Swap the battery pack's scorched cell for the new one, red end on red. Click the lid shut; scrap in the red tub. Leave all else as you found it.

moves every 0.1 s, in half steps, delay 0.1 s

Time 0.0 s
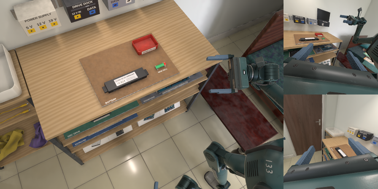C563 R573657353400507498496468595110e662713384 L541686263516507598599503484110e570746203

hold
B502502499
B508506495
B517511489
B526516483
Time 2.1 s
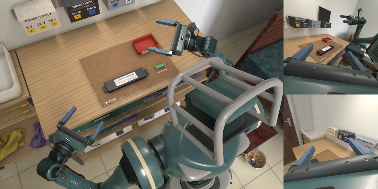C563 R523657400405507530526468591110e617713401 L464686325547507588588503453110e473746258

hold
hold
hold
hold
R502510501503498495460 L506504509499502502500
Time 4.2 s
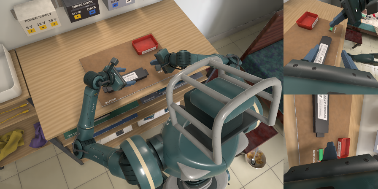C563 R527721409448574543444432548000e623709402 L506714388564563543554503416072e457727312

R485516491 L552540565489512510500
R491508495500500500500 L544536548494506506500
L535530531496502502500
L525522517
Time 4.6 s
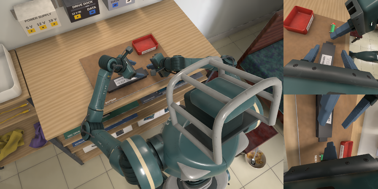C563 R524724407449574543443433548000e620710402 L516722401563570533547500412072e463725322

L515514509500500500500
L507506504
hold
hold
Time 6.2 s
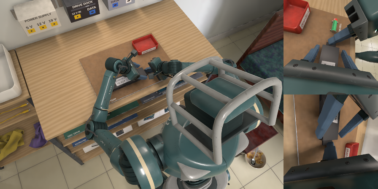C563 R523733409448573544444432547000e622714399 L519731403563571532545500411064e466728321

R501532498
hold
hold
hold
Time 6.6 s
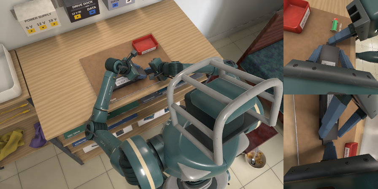C563 R523733409447572545445430546000e623715399 L519732403563571532545500411056e465728321

hold
L500498500
L500494500
L500486500
L500476500
L498466499
L496474500e501492510
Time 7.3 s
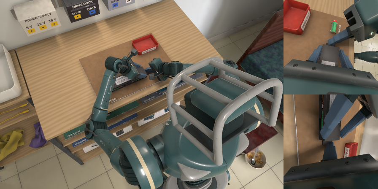C563 R523733409447572545445430546000e623715399 L519728402563571532545500411056e465726323

L495480501
L497486501
L497494501
hold
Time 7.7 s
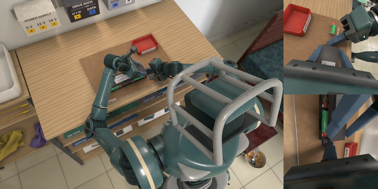C563 R523733409447572545445430546000e623715399 L519724402563571532545500411056e465725324

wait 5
L498502503
hold
L498502503
hold
hold
R501518498 L486502512
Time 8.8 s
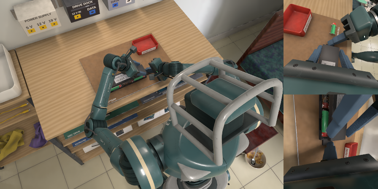C563 R523733409447572545445430546000e623715399 L518724402563571532545500411056e465725324

R503502499 L471500524
R503492499 L449502541
R504480500497502498500 L432502554
R503468499491502499500 L422510567
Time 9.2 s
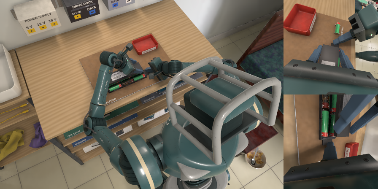C563 R523732409449574544444433548000e622713400 L510725409563571531545500411056e464720327

R499464497481502500500 L421518571
R493472496468506499500 L431526568
R490484494455508501521 L442530561
R486490492448508501500 L460532543
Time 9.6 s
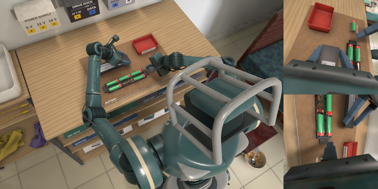C563 R523726408450581531445443561000e619710402 L495729424564571531545499410056e466709336

R486492489445508502500 L476532528
R487492487445508502500 L489524514
R487492487446508500500 L497514505
R486492489448508501500
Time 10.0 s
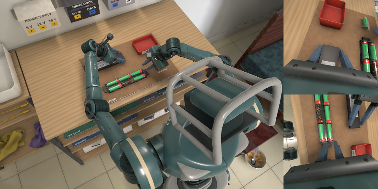C563 R520724406450587500450472582021e614711402 L490734429563571532545500411056e468706339

R486492489454508502500 L500504500
R491494492467506501500
R495496497478504501500 L500502500500500500500
R498498499
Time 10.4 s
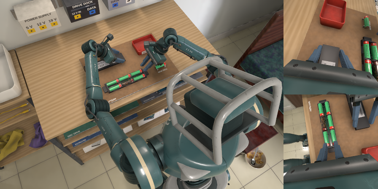C563 R517722404449583476454497589021e610712402 L490734429563571532545500411056e468707338

R500500500497500501500
hold
hold
L500502500500500500516
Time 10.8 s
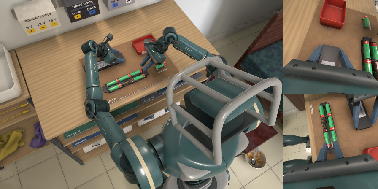C563 R517722404448582474455500589021e610712402 L490735429563571532545500411056e468707338

hold
hold
hold
hold
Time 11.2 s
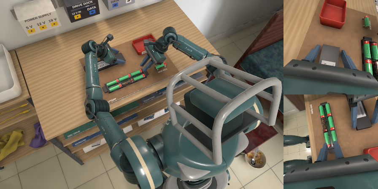C563 R517722404448582474455500589021e610712402 L490735429563571532545500411072e468707338

hold
L502498501
L500488500
L500478496
L500470481499500502500
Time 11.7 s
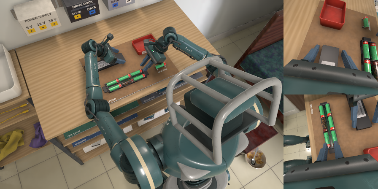C563 R517722404448582474455500589021e610712402 L490732429563571532545500411072e467706338

R497502498 L501468461497500505500e478522475
R487504490 L499478432496500507500e467540454
R474506482 L500490411495500509500e459548437
R454512467 L500496400494500510500e457544432
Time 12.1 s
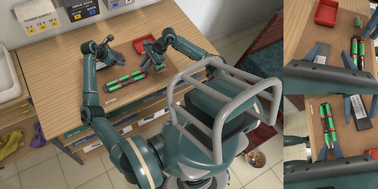C563 R515723402449582474455500589021e608712402 L490727416559575531545501411072e461714329

R438516455 L501498395493500512500e460538431
R431518448501498498500 L502498401494500510500
R434516450 L500500411493502507500
R449512464 L501500433494502506500
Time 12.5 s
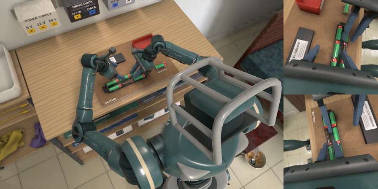C563 R501726392450582474454500589021e596714400 L490727395553580528546501411072e453720315

R467508477 L501500456497500505500
R484504488 L501500479
hold
L500500500498502499500
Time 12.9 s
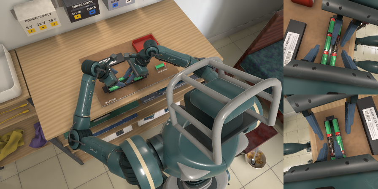C563 R496728388450582474454500589021e592714399 L490727389551582527546501411072e451721311

L500500500
hold
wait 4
L501498498
hold
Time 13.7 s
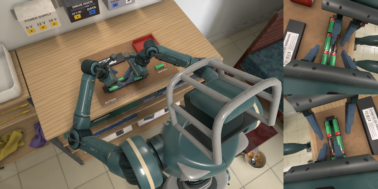C563 R496728388449582474454500589021e592714399 L490727389551582526545500411072e451721311

hold
hold
R500510500497500501500 L501512498
R503518499e505516491 L502524497
R503524499 L501532498
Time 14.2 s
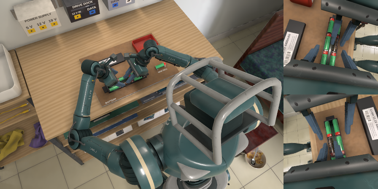C563 R496729388449582473454501589021e593716398 L491729388551582526545500411072e451722310

R501522498 L501532498500500500473
R500520500 L501526498
R500514500 L502514501
R500508500
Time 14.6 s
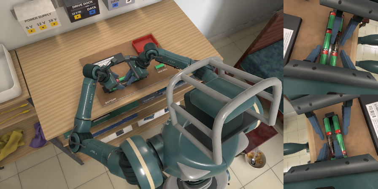C563 R497733388449582473454501589021e594718397 L491734388551582526545500411057e451724308

hold
hold
R500500500500500500487
hold
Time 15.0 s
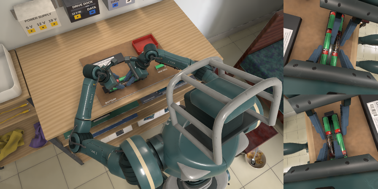C563 R497734388449582473454501589021e594718397 L491734388551582526545500411056e451724308

hold
L500504500
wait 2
L500512500
L500518500
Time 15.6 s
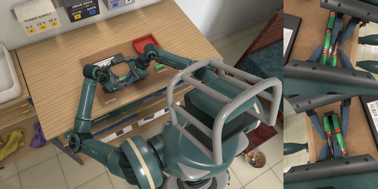C563 R497734388449582473454501589017e594718397 L491734388551582526545500411056e451724308

R500496500 L500526500
R500490500 L500532500
R500482500 L500534500
R499470502
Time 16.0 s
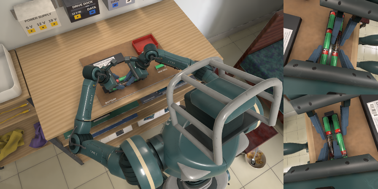C563 R497734388450582473454501589017e594718397 L491735388552581527545501411056e451724307

R501460505
R503456514 L500526500
R512466533500504500500 L500514500e507506504
R518470555500508500500 L500502500496498502516
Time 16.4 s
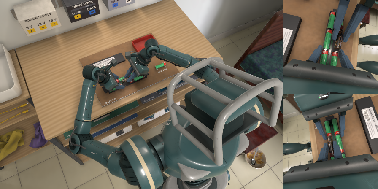C563 R498725391449582474455500589017e593713399 L491735388552581527545501411056e452725307

R528478578500516500500 L500498500
R534490591498526499500
R536498599500530500500
R536502602500532500500 L500498500
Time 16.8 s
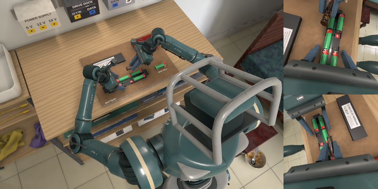C563 R505722410445582482470501595017e600710402 L491735388551582527546500411072e452725308

R539502606500534500500 L500490500
R539502606501534498500 L499478502
R540504604501532498500e518492504 L492468514
R537504600502528501500 L481466528
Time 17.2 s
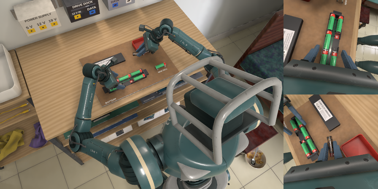C563 R513722432443582496494501600017e606708404 L490730389551582526546500411072e452722310

R536504595502520501500 L465476549
R533502584500514500500 L452488567
R524502561 L446496577
R513502536 L445500579
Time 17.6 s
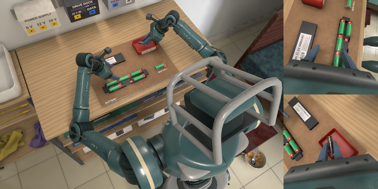C563 R520723450442582502505501600017e607705405 L481727402552582526545499411072e453714320

R505500515 L447500575
L450500570
L463500553
L476502535
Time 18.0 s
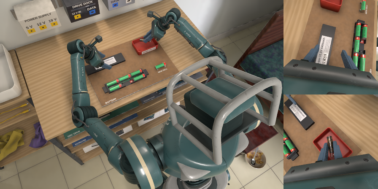C563 R520723452442582502505501600017e606704405 L471727417552582526545499411072e457703332

L488502516
hold
hold
hold
hold
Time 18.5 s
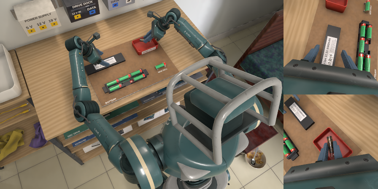C563 R520723452442582502505501600017e606704405 L470727419551582526546500411072e458701333

R501512498503502499500 L502512501500502500500
R501528498 L502524501
R501542498 L502534501
R502544501 L499536502
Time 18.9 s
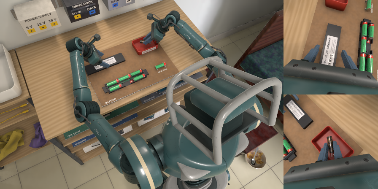C563 R521728451443582504506500600017e608707404 L470731419551582526545500411072e459702333

R502534501 L500528500
R500520500 L500516500
L500506500
R500502500
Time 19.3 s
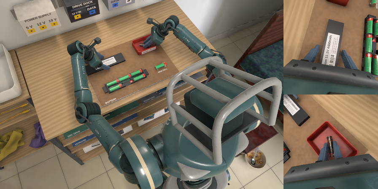C563 R521733451443582504506500600017e608709403 L470735419551582526545500411072e459704333

hold
hold
R500502500500500500512 L500500500500500500473
hold
hold
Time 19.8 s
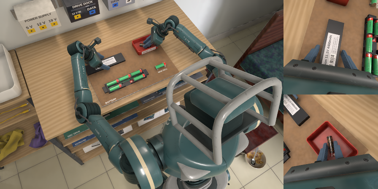C563 R521734451443582504506500600029e608709403 L470735419551582526545500411061e459704333

L500500500
hold
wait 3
R500492500
R500478500
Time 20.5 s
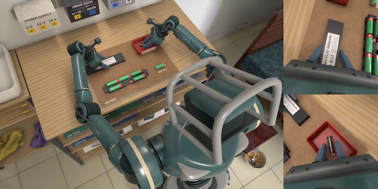C563 R521733451443582504506500600029e608709403 L470735419551582526545500411056e459704333

R505464491500496500503
R516454474500488500500
R526458453500480500500
R537476431500470500500
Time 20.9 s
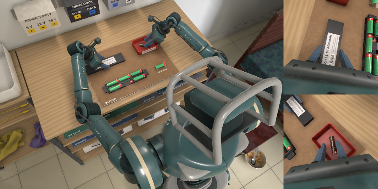C563 R523725448442582501500499600032e612706404 L470735419551582526545500411056e459704333

R546496418498464499500e549520488
R551508412498462499500e552524485
R551512412498460499500e553520483
R551516412498460499500e551518482
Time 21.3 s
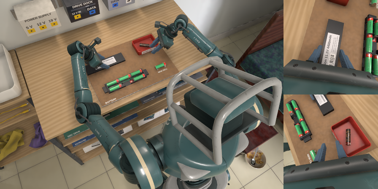C563 R533724430444582486475499597032e623710401 L470735419551582526545500411056e459704333

R544514424498466499500
R530512448498476499500
R518506471497486501500
R507504488
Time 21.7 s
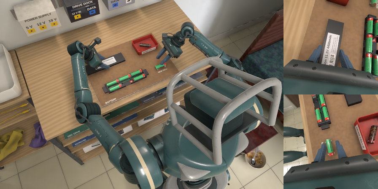C563 R541727417449582475455499589032e630713398 L470735419551582526545500411056e459704333

hold
R498502499500500500500
hold
R500500500
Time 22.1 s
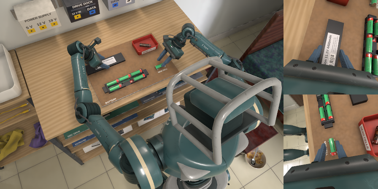C563 R541727416449582474454500589032e630713398 L470735419551582526545500411056e459704333

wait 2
R501510503
R501520503
R501528503
R501530503
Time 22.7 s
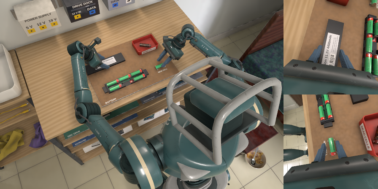C563 R541730416449582474454500589032e631714398 L470735419551582526545500411056e459704333

R499524502
R500514500
hold
hold
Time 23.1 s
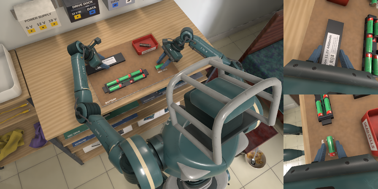C563 R541734417449582474454500589032e631715397 L470735419551582526545500411056e459704333

R500500500500500500476
hold
hold
hold
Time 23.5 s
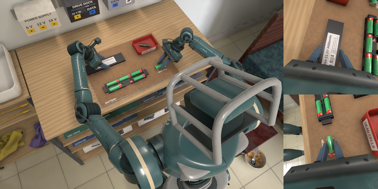C563 R541734417449582474454500589018e631715397 L470735419551582526545500411056e459704333

hold
hold
R498492499
R495480497
R481468489
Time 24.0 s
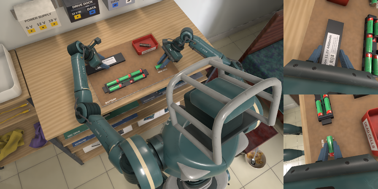C563 R541733416449582474454500589017e631715397 L470735419551582526545500411056e459704333

R464464478
R441470462
R424480451
R415490448
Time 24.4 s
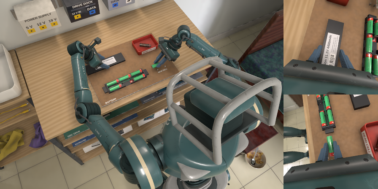C563 R532727410449582474454500589017e621714400 L470735419551582526545500411056e459704333

R411498446
R412502444
R414502445
R417502447e424506491
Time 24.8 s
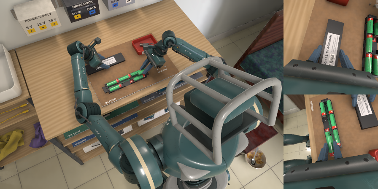C563 R513726399449582473454500589017e605714401 L470735419551582526545500411056e459704333

R422502450
R440502464
R462500477
R485500491
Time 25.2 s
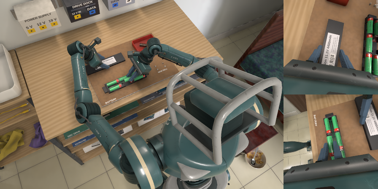C563 R498727389449582473454500589017e593715399 L470735419551582526545500411056e459704333

hold
R500500500
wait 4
R501508498
R501516498
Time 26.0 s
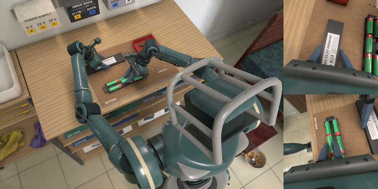C563 R497727389449582473454500589017e592715399 L470735419551582526545500411056e459704333

R501522498500498500500
R500522500
R502522501
R502522501
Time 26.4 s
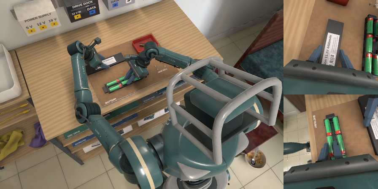C563 R497731388449582473453500588017e594717398 L470735419551582526545500411056e459704333

R500526500
R500534500
R502536501
R502534501
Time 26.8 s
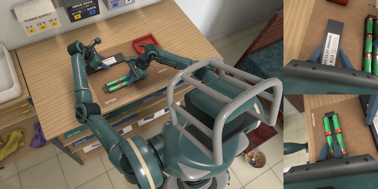C563 R497734388448581473453499588017e595718397 L470735419551582526545500411056e459704333

R502524501
R503512499
R502502501
R502492501
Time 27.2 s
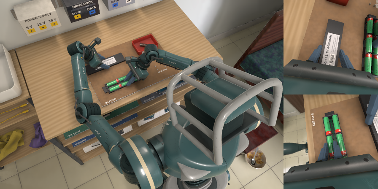C563 R497734388448581473453499588017e595718397 L470735419551582526545500411056e459704333

hold
R500492500501500498500
hold
hold
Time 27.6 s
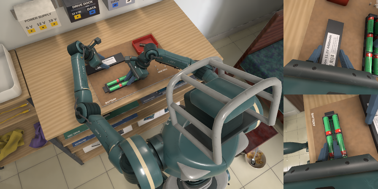C563 R497733388450582473453500588017e594717398 L470735419551582526545500411056e459704333

hold
R500500500500500500510
R500502500500500500504
hold
